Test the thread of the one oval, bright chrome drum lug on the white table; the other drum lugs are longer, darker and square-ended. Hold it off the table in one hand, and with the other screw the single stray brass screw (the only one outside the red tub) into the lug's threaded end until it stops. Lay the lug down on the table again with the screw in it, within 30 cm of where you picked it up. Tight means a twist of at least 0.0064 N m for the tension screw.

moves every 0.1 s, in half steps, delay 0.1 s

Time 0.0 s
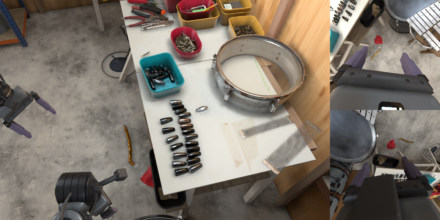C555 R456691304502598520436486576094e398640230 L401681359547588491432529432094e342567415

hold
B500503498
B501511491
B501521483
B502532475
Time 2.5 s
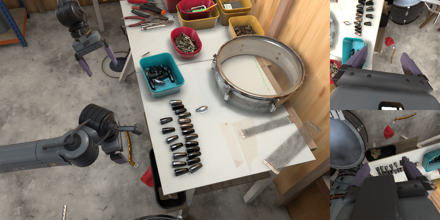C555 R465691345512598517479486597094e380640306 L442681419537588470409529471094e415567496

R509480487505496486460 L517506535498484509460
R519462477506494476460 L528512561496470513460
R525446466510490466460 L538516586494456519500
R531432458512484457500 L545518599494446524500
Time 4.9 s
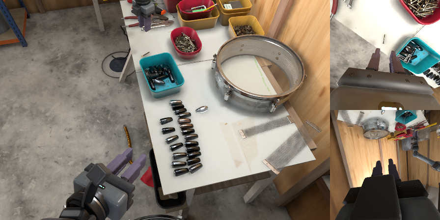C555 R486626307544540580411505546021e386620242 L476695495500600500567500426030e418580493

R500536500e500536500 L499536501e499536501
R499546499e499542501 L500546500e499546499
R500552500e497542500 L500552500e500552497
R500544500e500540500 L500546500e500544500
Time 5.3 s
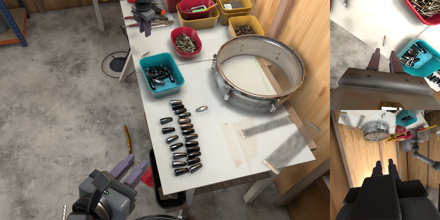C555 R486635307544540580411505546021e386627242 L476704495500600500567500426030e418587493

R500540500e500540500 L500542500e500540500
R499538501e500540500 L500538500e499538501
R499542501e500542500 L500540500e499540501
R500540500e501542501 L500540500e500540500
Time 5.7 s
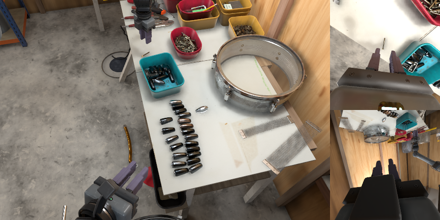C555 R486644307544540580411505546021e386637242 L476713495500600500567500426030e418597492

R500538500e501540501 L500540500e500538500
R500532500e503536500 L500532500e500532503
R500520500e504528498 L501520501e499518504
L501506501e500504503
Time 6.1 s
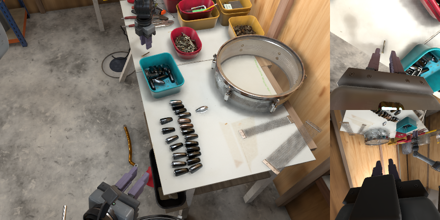C555 R486652307544540580411505546021e386646242 L476721495500600500567500426030e418606492

Le497500500
hold
hold
hold
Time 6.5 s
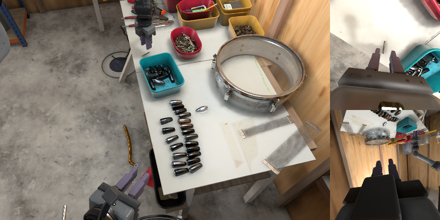C555 R486652307544540580411505546021e386647242 L476722495500600500567500426030e418606493

L501510501501500499491
L502524504
L502540507
L503550508500498500500
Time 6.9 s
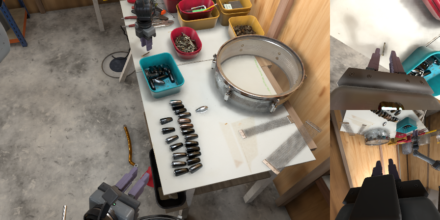C555 R486653307544540580411505546021e386647242 L476725496500600500567500426023e417609492

L503548506
L502538504
L500522503
L499510501
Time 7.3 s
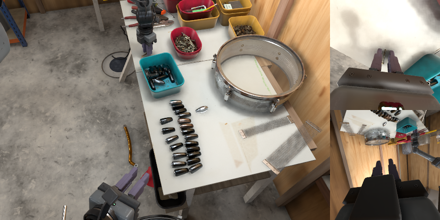C555 R486652307544540580411505546021e386647242 L476735497500600500568500426021e419619488

hold
hold
L501500501500500500480
hold
hold
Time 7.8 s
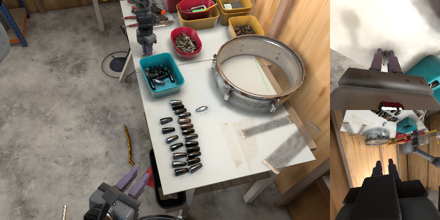C555 R486653307544540580411505546021e386647242 L476735497500600500567500426021e419620487

hold
hold
hold
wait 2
L500484500
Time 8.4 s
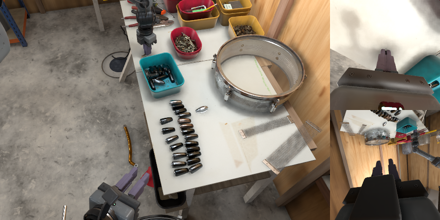C555 R486653307544540580411505546021e386647242 L476735497500600500567500426004e419620487

Re500492489 L500464500
L500434500
R501502501e498490487 L500412494
L505408480497496500500
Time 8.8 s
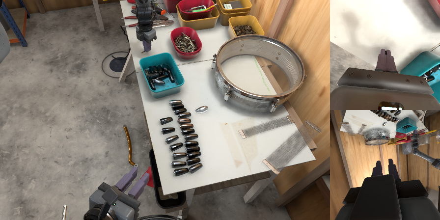C555 R486653307544540580411505546021e386646241 L476727497500600500568500426004e418612491

R501500501 L507420454494490497500
R501502501 L507440422490484496500
R502502504 L511456396487480496500
R502502504 L515464383486478498500
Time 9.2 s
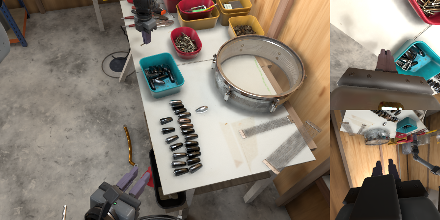C555 R487653308544540580411505546021e386645240 L478710487502600497573496431004e421590495

R502502504 L515468383484478496500
R503504506 L515468383484480496500
R503502506 L516468382486482495500
R502502504 L518468380486484495500
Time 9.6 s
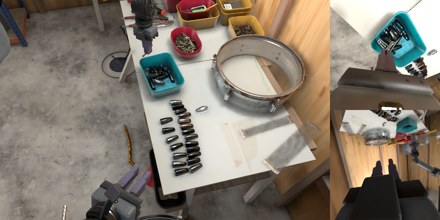C555 R487654309544540580411505546021e387646240 L481702461506599487583487445004e422589495

R502504504 L516468382484486496500
R503504506 L516468382483488495500
R503502506 L516468382484488494500
R503502506 L515468383486488495500
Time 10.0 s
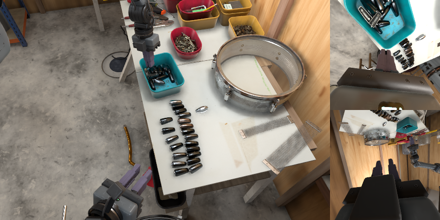C555 R488654310544540580411505546021e387646241 L485694435513596476587478457004e420605493

R502502504 L516468382486490495500
R502502504 L516468382486492495500
R503504506 L516468382486494495500e545548454
R503502506 L516466382487496493500e553534454
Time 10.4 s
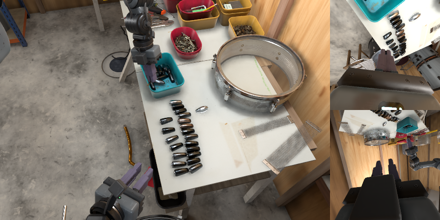C555 R488655311544540580411505546021e388646241 L488687408519593467590470467004e425621484

R503502506 L518466383487496493500e554532450
R503502503 L516468382487496493500e557524447
R504502504 L515466383488496492500e557522441
R503502506 L516466385488498492500
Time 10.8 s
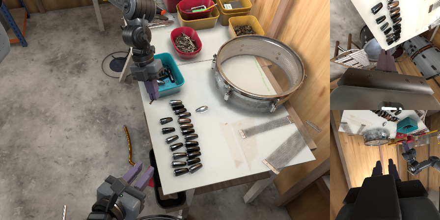C555 R489655312544540580411505546021e389646242 L492680382524588459589463473004e438628473

R502504504 L515468383488498492500
R503504503 L516466382488498489500
R504502504 L516466385488500489500
R503502506 L515466389490500491500
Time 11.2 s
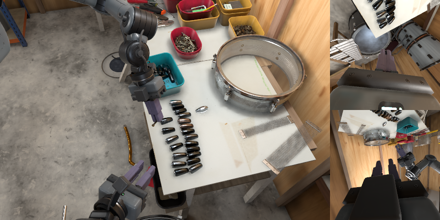C555 R490656313544540580411505546021e389647243 L495672355531582452586455478004e449635455

R502502504 L514468393493500490500
R500500503 L508474412494500492500
R500500503 L503480435495500493500
L498486460
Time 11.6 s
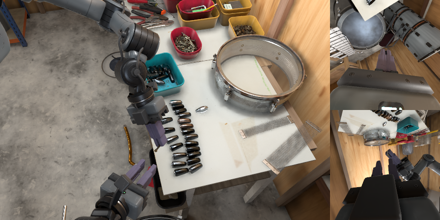C555 R490656314544540580411505546021e390647243 L498665332536577447583448481004e456638437

R501502501 L493488478
R501502501 L492494488
R500500503 L497498494
L499498499
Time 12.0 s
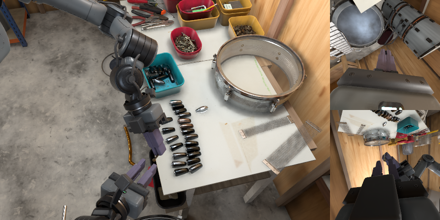C555 R490657314544540580411505546021e390647244 L497663326538576446582446482004e458638431

hold
hold
hold
R503502503499500501496
R506504508
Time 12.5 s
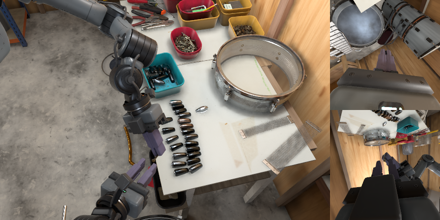C555 R490656315544540580411505546021e390647244 L497663325538576446582446482004e458638431

R509506514
R512508516
R512510516
R509510517
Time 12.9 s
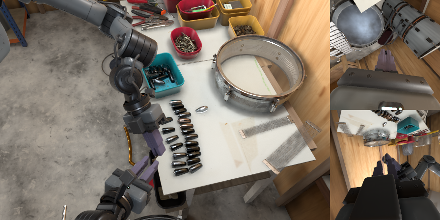C555 R492658317544540580411505546017e392648245 L497663325538576447582446482004e458638431

R508506512
R505504507
R503502503
hold
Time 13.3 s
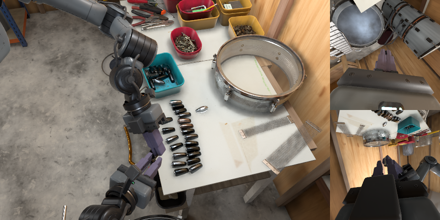C555 R494659320544541580411505546017e394648247 L497663325538576446582446482004e458638431

hold
R500500500500500500482
hold
hold
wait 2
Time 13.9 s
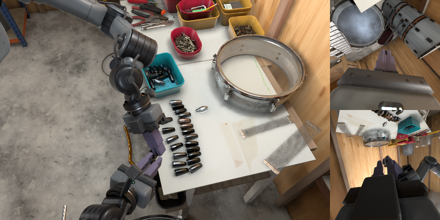C555 R494659320544541580411505546009e394648247 L497663325538576446582446482004e458638431

hold
hold
hold
L500500500500500500517
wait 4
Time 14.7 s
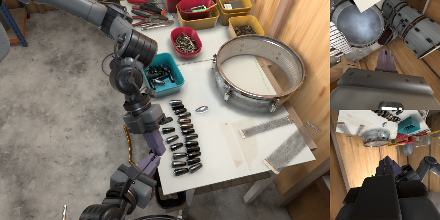C555 R494659320544541580411505546007e394648247 L497663325538576447582446482007e458638430

hold
hold
hold
L502500507500500500505
L504500520
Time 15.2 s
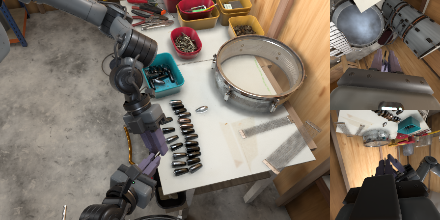C555 R494659320544541580411505546007e394648247 L497663326538576447582446482026e458638431

L510504539503502497530
L520514561507504493500
L530528579514504488500
L539542585521506484500
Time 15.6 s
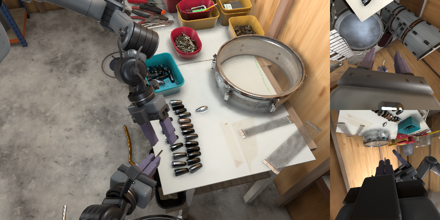C555 R494659320544541580411505546007e394648247 L500665336540576449580444478056e456637438

R499498499497496494500 L545552584526508480500
R497496494495494487500 L546558586529510480500
R495496490491490481500 L548560587532510480500
R495496490486488477500 L546562589535510483500
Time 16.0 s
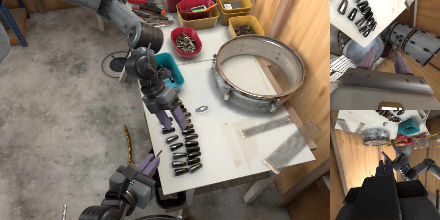C555 R494659319544540580410512543007e394648246 L510677356548579462569439461056e452635451

R494494489485486472500 L548558587538510486500
R494494489486486471500 L548558587541510488500
R494494489486486471500e494496489 L545558587542512490500
R494496489483486471500e494494489 L543558589544512494500
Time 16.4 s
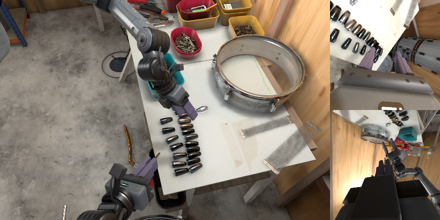C555 R492658317544540581412535531007e392646243 L521690375554582482559448438056e450631458

R494494489483486471500e495480476 L545558590545512498500
R495492490483484471500e496438436 L546556589547512499500
R495494490485486472500e503398411 L540554583544512502500
R494494486488488475500e505386418 L533548571537510504500
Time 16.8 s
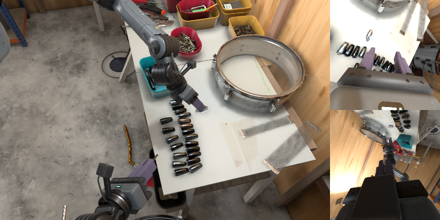C555 R491656315544541580420558515007e391639235 L531703396555584506551473418056e453629458

R492496488489488476500e511388437 L530544562534508504500
R495498490489490479500e518394454 L523540549527506506500
R495496490489490482500e521402468 L517534535519504503500
R494498492489490482500e525406479 L511532526514504502500
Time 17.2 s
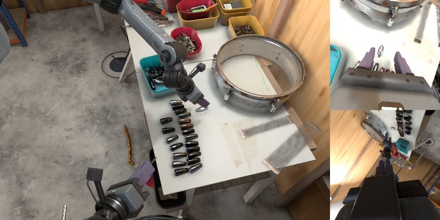C555 R490655313544540580430572502007e394614221 L537713408552582522547494412056e456628453

R493500493489490482500e529406489 L506530517509502502500
R495498493491490481500e534408499 L503530506
R495498490491492483500e531416504 L500526500
R494500492492494488500e526436507 L500520500500500500500
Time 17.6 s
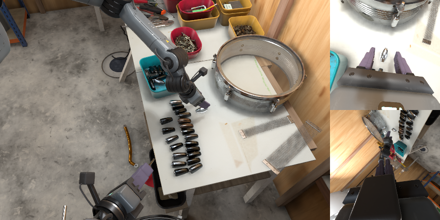C555 R489654311544540581442581492007e400594218 L538720411551582526545500411056e457629450

R497502494494496492500e519460506 L500514500
L500506500
hold
R500502500500500500500
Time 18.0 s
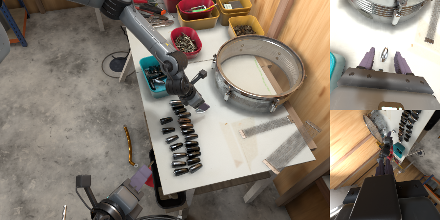C555 R489654310544540580446584487007e404584219 L539722411551582526545500411056e457630448

R500500500
L501502501500502500491
L506512500500506500500
L510522501500512500500
L514534502500516500500
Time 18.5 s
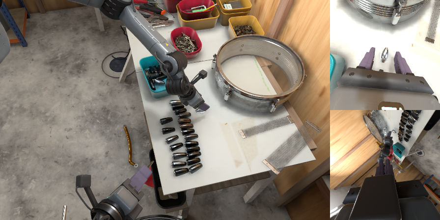C555 R489654310544540580447584487007e404584219 L539723411552582525543500410056e457630448

L514540502500516500500
L507536501500512500500
L504524501
L501514501
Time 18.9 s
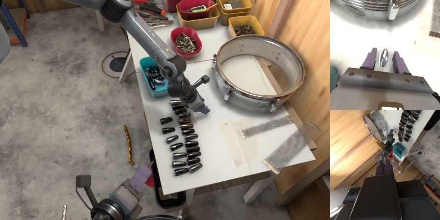C555 R489654310544540580447584487007e404584219 L542731412554582519533500406047e458631446

L500508500
hold
L500500500
L500498500500500500460
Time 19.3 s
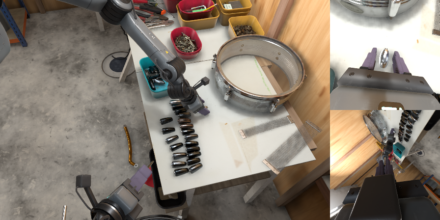C555 R489654310544540580447584487007e404584219 L542733412554582519533500406047e458632444

L500500500500500500460
L500500500500500500460
L500500500
L500500500500500500460
hold
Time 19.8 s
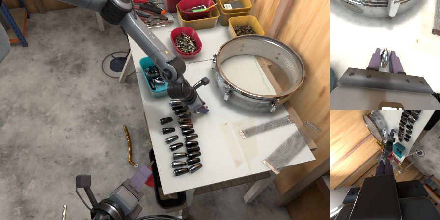C555 R489654310544540580447584487007e404584219 L542733412554582519533500406028e458632445

L500500500
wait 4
L500482500
L499462499500502500500
L497440492500508500500
